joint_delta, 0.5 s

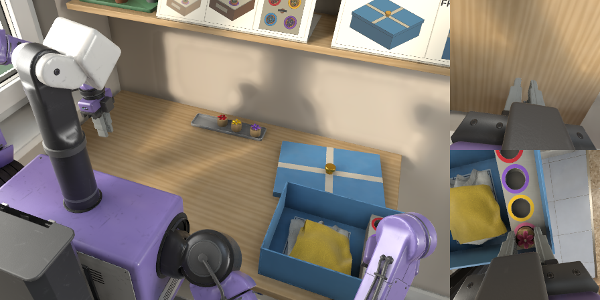R joints 127 136 88 126 -43 -137 41, 248 -556 97, 31 0 -95, 0 -100 0, 34. L joints 168 23 7 116 -5 -65 -57, 438 257 112, 1 -9 -100, -100 0 -1, 16. Torso joints 566. Base. Camera -329 -423 841, 72 28 -64, 37 -93 1

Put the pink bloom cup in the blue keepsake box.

R513513479504477508486490 B500500500
